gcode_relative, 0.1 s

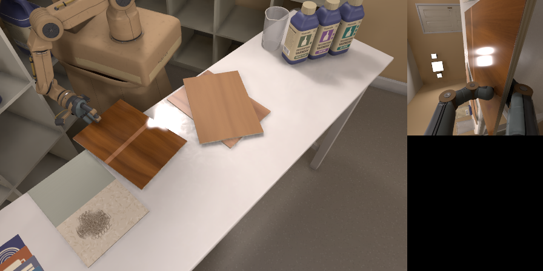R 125 -297 888, 97 -11 -22, -21 2 -98, 0, tips 0 14 94, 10 27 125, -10 27 125. Camera 669 -721 1650, -24 54 -81, 91 41 0

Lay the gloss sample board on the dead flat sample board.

G91 G1 X3.1 Y-1.8 Z8.5
